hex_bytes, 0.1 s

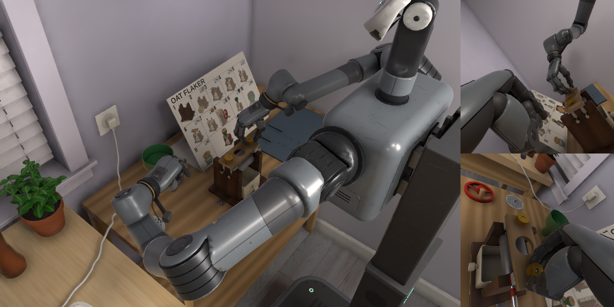R 66 899 999, 1 100 0, -98 1 -19, 19, tips 16 29 123, 25 64 125, 6 64 125, -13 42 57. L -128 845 791, 33 74 58, -36 67 -65, 0, tips 23 -44 80, 24 -48 124, 6 -44 75, -13 -40 67. Base. Camera 1090, 0 69 72, 100 0 0

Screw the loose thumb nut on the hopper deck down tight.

8048107FA80180BAA4F717FE7E880E80080E7FC800800800800800800800800800800800800FFF800800800800800800800800800800800800800800800
